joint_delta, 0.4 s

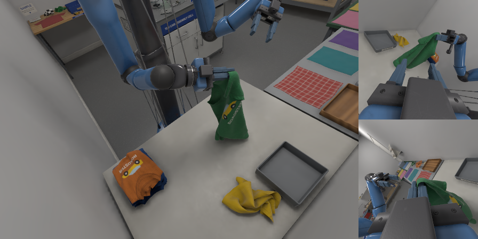R joints -2 -3 124 63 -74 -16, 486 -10 415, 43 87 -24, 66 -48 -57, 6. L joints 38 3 126 77 -115 -27, 424 233 422, 38 -82 -42, -70 -56 44, 58. Torso joints 839. Base. Camera 790 -385 796, -56 28 -78, 61 78 -16

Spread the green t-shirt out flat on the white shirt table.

R491496558412520664499 L524473475484510388500 B500500500
